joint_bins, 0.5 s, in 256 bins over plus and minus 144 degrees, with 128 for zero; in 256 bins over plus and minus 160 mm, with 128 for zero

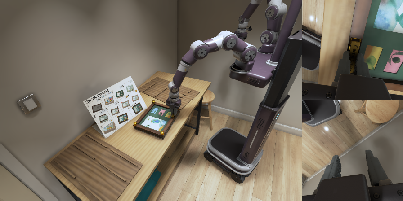R joints 18 9 7 135 1 29 -98, 314 -267 317, 1 0 -100, 98 -18 1, 50. L joints 59 56 33 65 -1 26 53, 287 572 67, 0 1 -100, 93 36 0, 14. Torso joints 837. Base. Camera -347 1212 870, 65 -46 -60, -63 -77 -9

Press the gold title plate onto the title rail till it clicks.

128 128 128 128 128 128 128 137 128 130 128 127 128 127 128 21 128 128 128 128
